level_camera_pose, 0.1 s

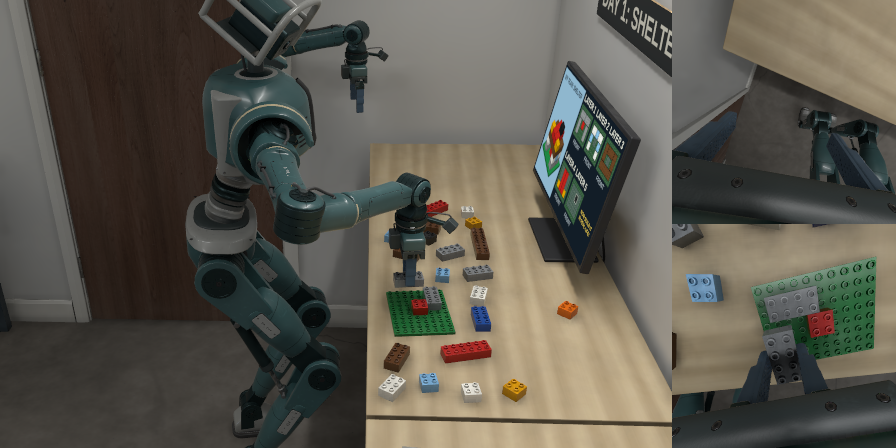R 151 870 1378, 0 100 0, 6 0 -100, 31. L 55 732 2143, 1 100 0, 13 0 -99, 110. Base. Camera 934, 0 47 88, 100 1 0
R538717595500600500506500400031 L514683786501600500513500401110 B500500500

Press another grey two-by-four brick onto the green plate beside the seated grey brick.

R538719594500600499505499400000
